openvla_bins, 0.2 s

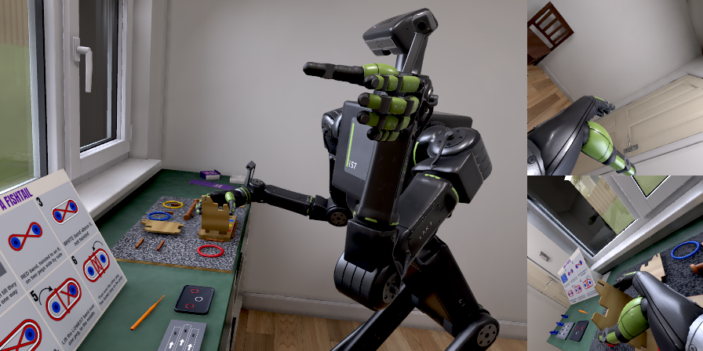R -143 105 1223, -6 39 -92, -100 -8 2, 78, tips 14 1 125, 24 93 125, 6 94 125, -10 43 56, -22 42 51. L 82 -104 435, -90 -5 -44, -39 -38 84, 96, tips 15 12 123, 21 -106 124, 4 -106 125, -13 -107 122, -28 -104 102. Base. Camera 515, 10 -97 -24

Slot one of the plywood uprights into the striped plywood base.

127 127 134 111 126 128 168 129 128 128 128 128 128 128 128 128 128 128 128 128 128 128 128 128 128 128 128 128 255 128 128 128 128 128 128 128 128 128 128 128 128 128 128 128 128 128 128
